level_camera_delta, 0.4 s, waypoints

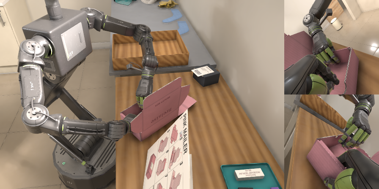R -73 830 773, 11 96 26, 41 -28 87, 6, tips 18 38 124, 21 62 126, 4 54 124, -12 48 116, -22 45 103. L -25 778 885, 0 99 -16, 28 16 95, 0, tips 12 -47 120, 23 -45 124, 4 -53 126, -12 -51 122, -27 -53 109. Base. Camera 1639, -2 62 78, 100 3 0

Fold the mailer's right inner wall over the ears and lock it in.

R501500500500499500494t498522491i499487496m501493496r501493495l501498499 L442466460516520485500t500504501i500495501m501504498r500499500l500500500 B500500500
